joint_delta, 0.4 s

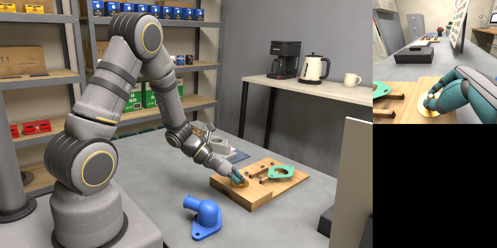R joints -14 26 5 129 94 -58 32, 468 -46 870, 72 -20 -67, -26 -97 1, 3, tips 13 26 105, 14 47 106, 5 37 58. Torso joints 513. Base. Camera -52 -458 1266, 58 74 -34, 79 -61 2

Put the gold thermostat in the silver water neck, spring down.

R506440506508535496439497t501507498i501493498m500500498
